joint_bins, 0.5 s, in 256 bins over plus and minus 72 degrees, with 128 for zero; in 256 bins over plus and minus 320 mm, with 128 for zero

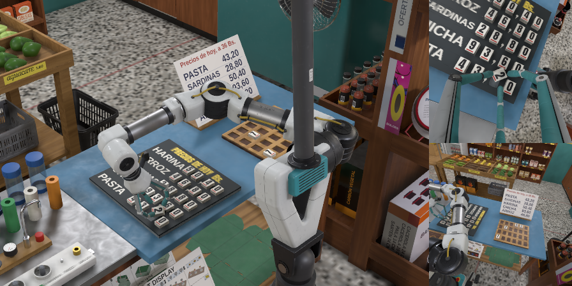R joints 108 -21 -101 64 -82 106 85, 437 195 62, 7 -42 -90, -100 3 -9, 39, tips 0 -26 199, 22 13 200, -22 13 199. Torso joints 255. Base. Camera -830 1106 1383, 60 -56 -57, -67 -74 1

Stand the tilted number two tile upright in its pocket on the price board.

125 129 125 126 128 127 135 60 128 128 128 128 128 128 128 128 128 128 128 128 128
